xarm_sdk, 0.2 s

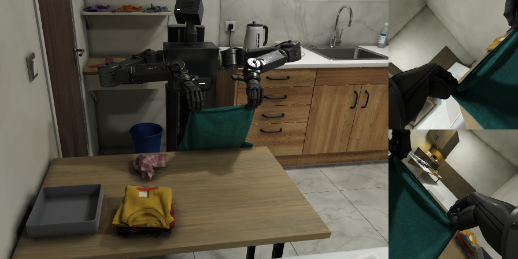R 537 -47 990, 42 14 -90, 85 27 44, 0, tips 14 43 100, 20 50 105, 3 47 104, -10 43 103, -23 45 92. L 537 174 990, 43 -9 -90, -88 18 -44, 0, tips 10 -47 99, 20 -44 104, 3 -52 107, -10 -42 102, -23 -44 92. Base. Camera 1795 -294 1489, -89 17 -42, 17 98 2
right.set_servo_cartesian([536.6, -46.7, 990.1, 153.6, -0.1, 107.6])
right.set_gripper_position(0)
right.move_thumb(14.1, 43.0, 99.7)
right.move_index(20.4, 50.2, 105.3)
right.move_middle(3.5, 46.5, 104.2)
right.move_ring(-10.4, 43.5, 102.5)
right.move_little(-23.4, 45.3, 92.2)
left.set_servo_cartesian([536.7, 174.4, 990.4, -153.7, -0.2, -101.5])
left.set_gripper_position(0)
left.move_thumb(9.7, -46.8, 99.2)
left.move_index(20.1, -44.1, 104.4)
left.move_middle(3.4, -52.2, 107.3)
left.move_ring(-10.5, -42.1, 102.5)
left.move_little(-23.1, -43.5, 91.7)
base.move(0.0, 0.0, 0.0)

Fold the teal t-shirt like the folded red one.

right.set_servo_cartesian([573.1, -46.2, 975.3, 154.4, -0.1, 105.1])
right.move_thumb(16.7, 58.9, 89.8)
right.move_index(16.8, 32.4, 97.4)
right.move_middle(3.9, 40.6, 101.1)
right.move_ring(-10.4, 43.4, 102.5)
right.move_little(-23.3, 46.1, 92.2)
left.set_servo_cartesian([572.2, 176.0, 976.4, -154.7, 0.1, -99.0])
left.set_gripper_position(6)
left.move_thumb(16.2, -63.2, 88.3)
left.move_index(16.4, -30.7, 97.8)
left.move_middle(4.2, -37.8, 101.0)
left.move_ring(-10.5, -42.0, 102.4)
base.move(-0.1, 0.0, 0.0)
